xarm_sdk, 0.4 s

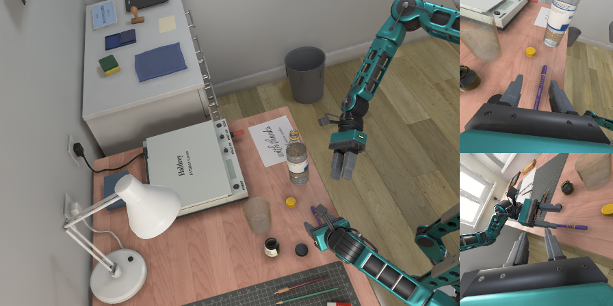R 421 77 903, -5 90 -43, 78 -23 -58, 34. L 459 183 799, 58 -58 -57, -71 -70 0, 54. Camera 194 882 1919, 40 -57 -72, -90 -40 -19
right.set_servo_cartesian([420.6, 77.3, 902.5, -126.6, -44.0, 30.3])
right.set_gripper_position(305)
left.set_servo_cartesian([459.1, 183.3, 799.0, -179.7, -54.9, -45.6])
left.set_gripper_position(485)

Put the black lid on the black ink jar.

right.set_servo_cartesian([426.3, 116.2, 923.6, -162.4, -52.3, 74.1])
left.set_servo_cartesian([471.0, 237.0, 806.1, -179.8, -55.0, -20.4])
